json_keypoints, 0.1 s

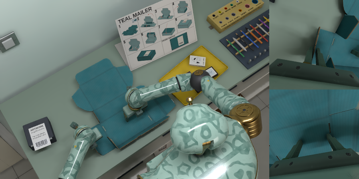R 445 -37 15, 4 0 -100, -3 -100 0, 83. L 437 211 46, 17 -14 -97, -2 -99 14, 12. Base. Camera -100 333 1570, 38 -26 -89, -57 -82 -1
{"right": {"points": [440.2, -36.2, 134.9, 446.7, 15.1, 14.9, 443.1, -88.1, 15.0]}, "left": {"points": [416.3, 228.0, 163.4, 436.9, 195.0, 48.8, 437.5, 227.0, 44.2]}, "base": [0.0, 0.0, 0.000]}

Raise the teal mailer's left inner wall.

{"right": {"points": [438.5, -36.4, 122.5, 444.2, 14.3, 2.2, 441.3, -89.4, 3.0]}, "left": {"points": [417.6, 228.0, 163.0, 438.0, 196.0, 48.1, 438.6, 225.6, 43.9]}, "base": [0.0, 0.1, 0.000]}
